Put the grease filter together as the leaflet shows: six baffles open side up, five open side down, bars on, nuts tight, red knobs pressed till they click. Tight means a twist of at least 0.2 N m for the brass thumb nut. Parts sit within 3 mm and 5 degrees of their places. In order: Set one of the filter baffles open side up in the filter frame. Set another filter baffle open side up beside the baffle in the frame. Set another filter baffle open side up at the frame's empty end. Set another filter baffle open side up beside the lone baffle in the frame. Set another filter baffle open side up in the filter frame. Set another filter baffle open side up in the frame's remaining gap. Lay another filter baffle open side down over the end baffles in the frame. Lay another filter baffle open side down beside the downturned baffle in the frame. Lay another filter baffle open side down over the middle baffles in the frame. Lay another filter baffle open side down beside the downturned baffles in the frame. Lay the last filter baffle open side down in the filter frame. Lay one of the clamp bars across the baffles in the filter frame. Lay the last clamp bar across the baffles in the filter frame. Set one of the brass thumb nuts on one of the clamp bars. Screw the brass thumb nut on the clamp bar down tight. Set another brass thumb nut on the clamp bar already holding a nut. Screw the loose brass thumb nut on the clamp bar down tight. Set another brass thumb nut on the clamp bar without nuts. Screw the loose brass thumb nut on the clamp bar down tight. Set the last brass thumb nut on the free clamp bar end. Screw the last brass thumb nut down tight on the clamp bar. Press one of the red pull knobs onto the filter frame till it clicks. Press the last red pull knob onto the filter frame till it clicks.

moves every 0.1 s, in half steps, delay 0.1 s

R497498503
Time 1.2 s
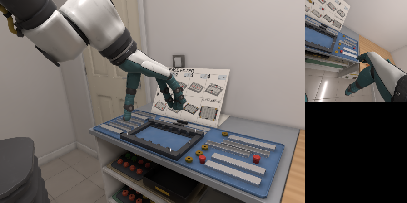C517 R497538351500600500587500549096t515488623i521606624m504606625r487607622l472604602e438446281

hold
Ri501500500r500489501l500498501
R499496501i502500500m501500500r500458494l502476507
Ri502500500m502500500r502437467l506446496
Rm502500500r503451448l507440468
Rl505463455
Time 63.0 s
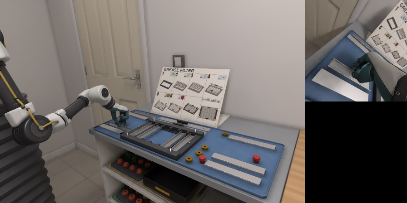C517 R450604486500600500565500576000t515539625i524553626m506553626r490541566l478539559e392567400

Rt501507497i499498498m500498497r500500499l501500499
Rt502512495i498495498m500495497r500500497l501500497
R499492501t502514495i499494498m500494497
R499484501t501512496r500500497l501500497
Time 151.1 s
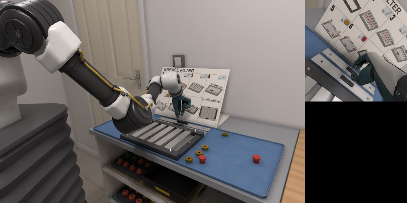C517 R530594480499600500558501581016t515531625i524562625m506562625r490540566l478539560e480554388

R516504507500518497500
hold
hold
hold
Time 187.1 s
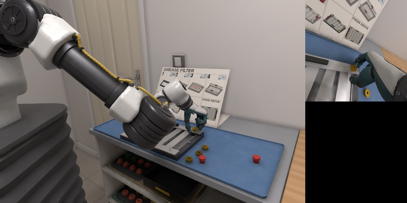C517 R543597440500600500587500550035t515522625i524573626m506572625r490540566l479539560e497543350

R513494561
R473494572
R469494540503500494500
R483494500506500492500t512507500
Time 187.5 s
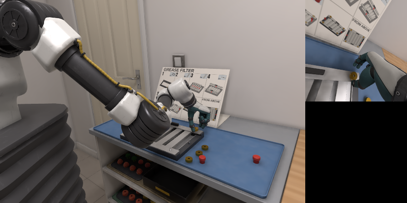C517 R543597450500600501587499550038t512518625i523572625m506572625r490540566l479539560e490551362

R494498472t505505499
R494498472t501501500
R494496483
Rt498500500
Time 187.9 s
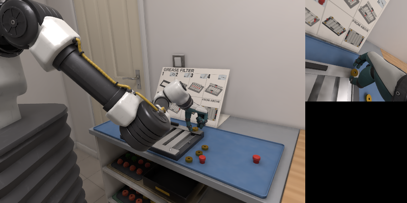C517 R542597445503600502587497549034t516522624i523572625m506572625r490540566l479539560e492549355

Rt499500500
Rt499500500
hold
R497498500
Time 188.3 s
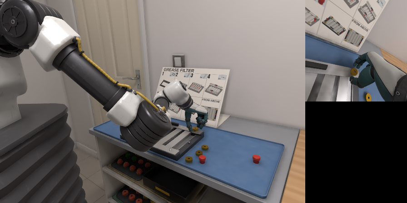C517 R542597445503600502587497550034t515522624i523572625m506572625r490540566l479539560e492549355

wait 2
Rt500505500i500495500m500496500
hold
Rt500505500i500495500m500496500
Rt500504500i500495500m500496500
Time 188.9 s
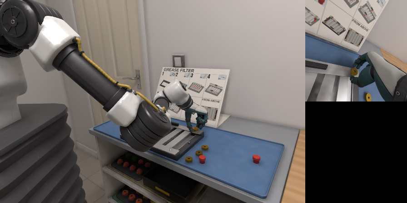C517 R542597445503600502587497550026t515526624i523567625m506568625r490540566l479539560e492549355

Rt500504500i500495500m500496500
Rt500499500i500495500m500496500
Rt500499500i500500499m500495500
Rt500508498i500496499m500498499l500500499
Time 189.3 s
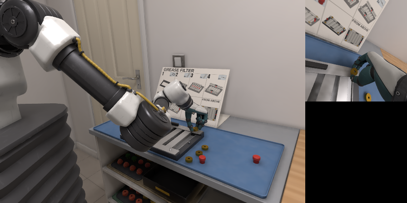C517 R542597445503600502587497550022t515527625i524564625m506563626r490540566l479539560e492549355

Rt502521494i499490497m500492496r500500497l500500498
Rt502525491i498487496m500490495l500500497
Rt502523492r500500497
R499496501t502523492m500489496r500500497l501501497
Ri498487496r500500497
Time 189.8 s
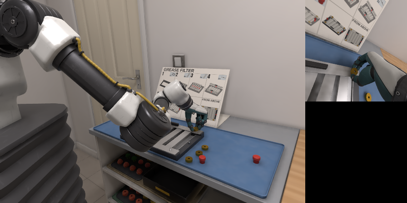C517 R541597445503600502587497550017t515530624i524562625m506563625r490540562l479540556e492549355

Rr500500497l501501498
R497496503501502499500r500500497l500500498
R497496503501516499500
R497496503500530500500i497489496r500501497l500500498
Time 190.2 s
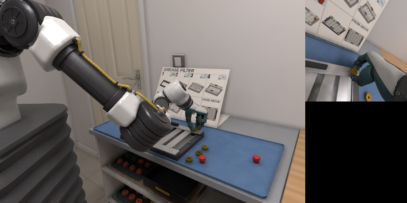C517 R542597445503600502589496545017t515530624i525562625m507563625r490540559l479540553e491550356

R499496501500538500500t504526490i497487495m499488494l500501498
R499496501499540499500t506530488i497485494m499486493
R499496501499540499500t508533487i497484494m499485493r499501499l500501499
R500496500500540500500t510532486
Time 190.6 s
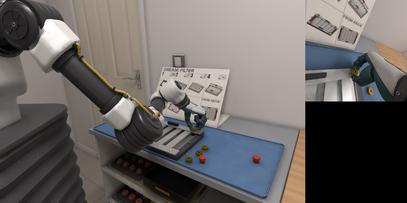C517 R541597446504600501597496522016t511530624i525560625m507563625r490541557l478541552e485555365

R499496499500540500500r500502499
R499496499500538500500t512533486
R499496499499528499500
R499496499499520499500t514532486m499484492
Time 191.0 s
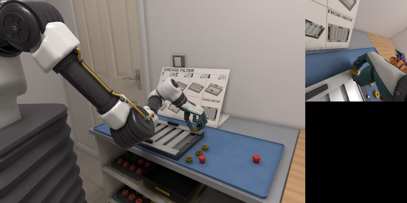C517 R541597446503600501600497495016t509531624i525560625m507563625r490543556l478542551e481557373

R499496499500516500500
R499496499500514500500t516533486
R500496500500514500500
R500496500500514500500t517533485i495484493
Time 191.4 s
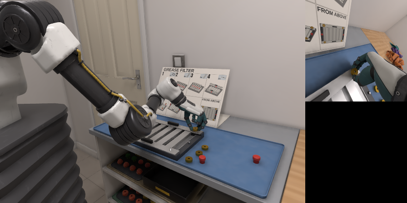C517 R542597446504600500599496484015t509531624i525560625m507563625r490543556l478542551e480557377

R499496501500518500500
R499496501500520500500
Rt518533485
R499496501500506500500
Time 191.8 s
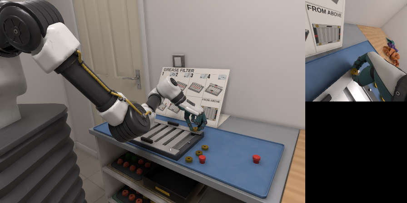C517 R542597446503600499596497473016t509531624i523561625m507563625r490543556l478542551e479557380

Rt519534485
hold
hold
R499496501t519534484
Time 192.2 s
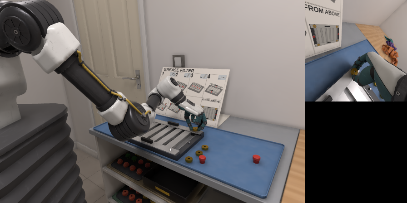C517 R542597445503600499596497472016t510530624i523561625m507563625r490543556l478542551e479557381

hold
hold
Rt511518495i499491497m499492497
Rt499500500i500499500m500500501
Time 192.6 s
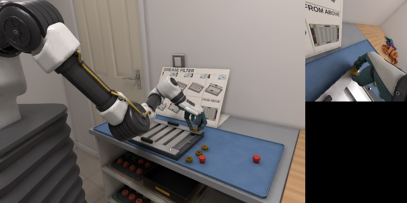C517 R541597445503600499596497472017t511530624i524562625m507563625r490543556l478542551e479557381

Rt499498500i500502500m500502500
Rt500496500i499504500m500504500
Rt503492500i500509500m500509500r500499502l500499501
Rt505493500i500507500m500508500r500497503l500499504
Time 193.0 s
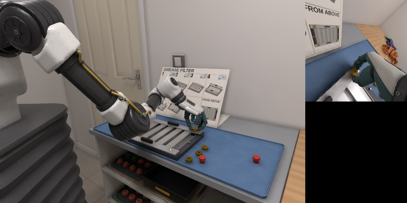C517 R542597446503600499596497472024t510526624i523565625m507566625r490543556l478542551e479557381

Rt504497500m499503500r500498506l500499503
Rr500499504l501499505
R499492499t501502500l500500503
R499484499r500500502l500500503
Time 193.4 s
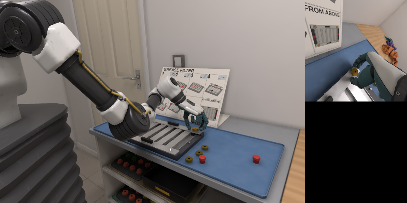C517 R542597446503600499596497472034t514522624i524571625m506571625r490540561l478540556e479557381

R499476490500502500500
R499474476500506500500r500500502
R502478456501510501500r500500502l501500501
R506482438501514501500r500500502
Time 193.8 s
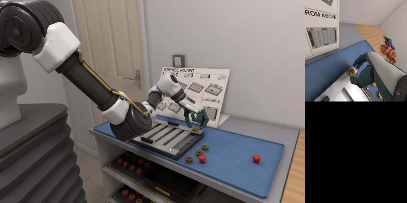C517 R542593441503600500595497468033t515523624i524571625m506571625r490540564l478540558e482556376

R507492425500518503500r500500502l500499501
R509502424500520503500l500499501
R509510429500518503500
R506514441500514503500
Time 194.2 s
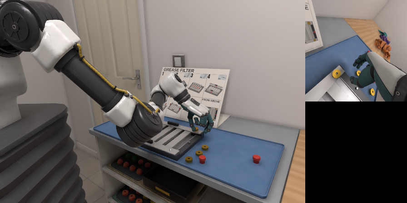C517 R544593425501600500590499456033t515523624i524571625m506571625r490540566l479539560e490551361

R503514455500512503500
R500510466500508503500
R500506477500506500500
hold
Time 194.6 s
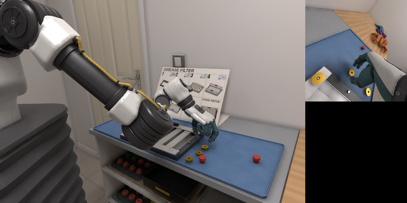C517 R545596418500600500587500450033t515523624i524571625m506571625r490540566l479539560e494547354

hold
hold
hold
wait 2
R499514501
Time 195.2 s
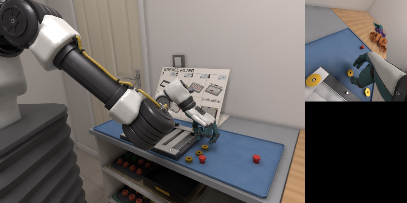C517 R545596417500600500586500450033t515523624i524571625m506571625r490540566l479539560e494547354

R499532501
R497534500
R497526500500498500500
R499516501
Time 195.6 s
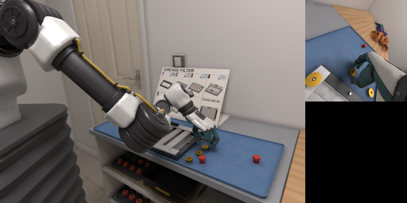C517 R545603417500600500587500450033t515523624i524571625m506571625r490540566l479539560e490551355

R499508501500500500500
hold
hold
hold
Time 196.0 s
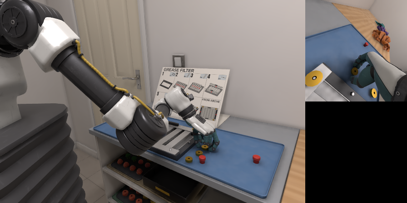C517 R545604418500600500587500450033t515523624i524571625m506571625r490540566l479539560e489552356

Rt500504500i500495500m500495500
hold
Rt500504500i500495500m500495500
Rt500504500i500495500m500495500
Rt500504500i500495500m500495500
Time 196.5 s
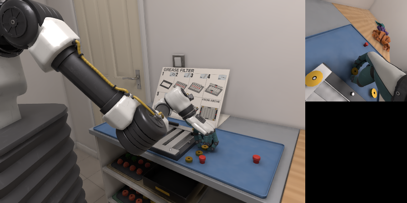C517 R545604418500600500587500450021t515528624i524564626m506564625r490540566l479539560e489552356

Rt500499500i500499500m500498500
Rt501509498i499496499m500497499r500500499l500500499
Rt502519494i499492497m500493496r500500497l501500497
Rt503526491i498488496m499489495
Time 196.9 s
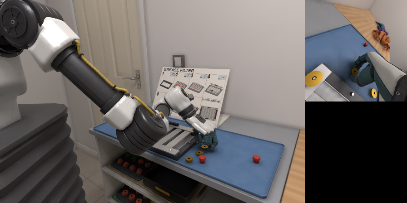C517 R545604418500600500587500450018t515530624i524563625m506563625r490540564l479539558e489552356

Rr500500497l501501497
R499492499i498487496m500488496r500500497
R497484500l500500498
R497468500i498486495m500489495r500500497l500500498
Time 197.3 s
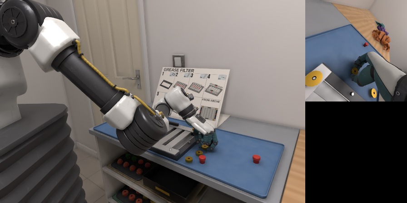C517 R545603417500600500587500450018t515530624i524563625m507562625r491540561l479540555e490551355

R499452501
R494446508500496500500r500501497l500501498
R484450521500488500500
R472462537500476500500
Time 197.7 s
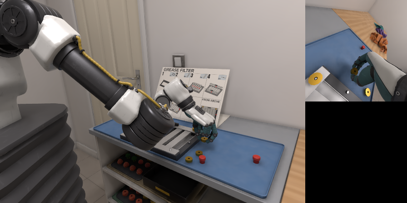C517 R544594419500600500588500453017t515530624i524563625m506562625r491541558l479541553e494547354

R459474555500466500500i498487496r499501499l500501498
R452486568499460501500
R448492575500456500500
R446496576500454500500r500501499
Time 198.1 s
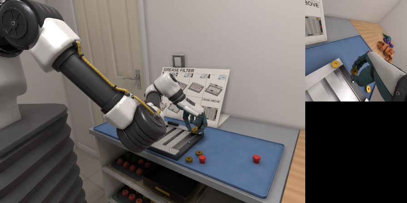C517 R535590432500600500598500480017t515530624i524563625m506562625r490542557l478542551e486554361

R446498576500452500500
R448498575500454500500
R446498573501454499500
R445496575503454500500
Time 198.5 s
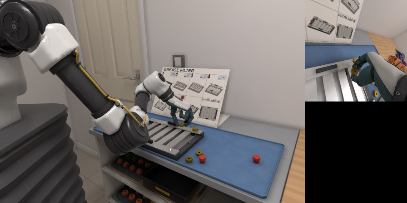C517 R524591449500600499599500514017t515530624i524563625m506562625r490542556l478542551e475561370

R445496575503454500500
R446496576500454500500
R445498575500454500500
R448498572501454499500
